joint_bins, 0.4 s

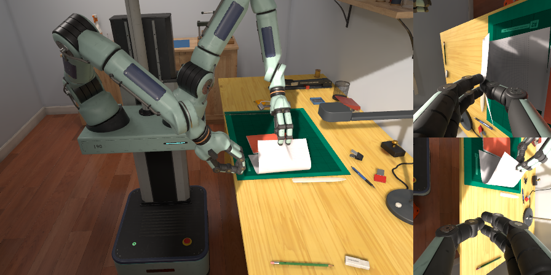R joints -35 59 15 93 4 31 -63, 403 349 897, -19 56 -80, 6 82 56, 0, tips 0 -6 176, 15 7 178, -15 7 178. L joints -38 -11 -132 142 60 42 -170, 201 559 870, 64 4 -77, -76 -7 -64, 0, tips 0 8 178, 15 -6 179, -15 -8 179. Torso joints 476. Camera 1193 258 1499, -85 0 -52, 2 100 -4

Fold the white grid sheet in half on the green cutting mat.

126 131 128 125 129 126 129 0 128 128 128 128 128 128 128 128 128 165 104 163 128 123 116 124 0 128 128 128 128 128 128 128 128 128 128
